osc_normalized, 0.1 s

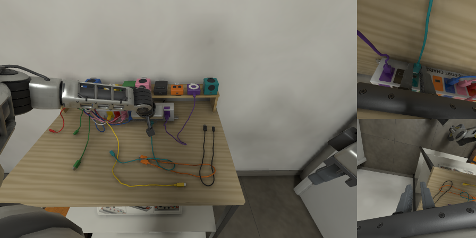R 392 -167 194, 11 14 -98, -78 63 0, 19. L 518 348 47, 45 22 -86, -43 90 1, 15. Base. Head 25 42. Camera 116 35 503, 67 31 -67, 42 -91 0

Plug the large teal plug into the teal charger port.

[0.000, 0.000, 0.000, 0.000, 0.000, 0.000, 0.66, 0.021, 0.018, 0.008, 0.000, 0.000, 0.000, 1.00, 0.000, 0.000, 0.000, 0.000, 0.000]
